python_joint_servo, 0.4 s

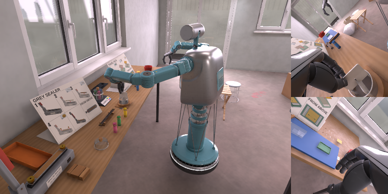R joints 93 75 -75 121 -114 70 -135, 511 -322 163, 0 0 -100, 100 8 0, 40, tips 15 19 124, 21 74 125, 5 74 125. L joints 78 69 -61 63 121 -88 -84, 502 462 114, 2 -8 -100, -24 97 -8, 0, tips 16 -39 124, 21 -52 125, 5 -52 125. Torso joints 234. Base. Camera -447 1514 741, 51 -75 -43, -83 -56 -1
right.servo_j([1.616, 1.302, -1.310, 2.109, -1.984, 1.213, -2.360])
right.gripper.move(0.040)
right.move_thumb(0.015, 0.019, 0.124)
right.move_index(0.021, 0.074, 0.125)
right.move_middle(0.005, 0.074, 0.125)
left.servo_j([1.363, 1.198, -1.066, 1.091, 2.104, -1.544, -1.464])
left.gripper.move(0.000)
left.move_thumb(0.016, -0.039, 0.124)
left.move_index(0.021, -0.052, 0.125)
left.move_middle(0.005, -0.052, 0.125)
torso.move(0.234)
base.move(0.000, 0.000, 0.000)

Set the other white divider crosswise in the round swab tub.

right.servo_j([1.616, 1.302, -1.310, 2.110, -1.985, 1.213, -2.359])
right.move_thumb(0.015, 0.020, 0.124)
left.servo_j([1.304, 1.184, -1.067, 1.073, 2.109, -1.499, -1.510])
left.move_thumb(0.016, -0.047, 0.121)
left.move_index(0.020, -0.047, 0.123)
left.move_middle(0.005, -0.048, 0.123)
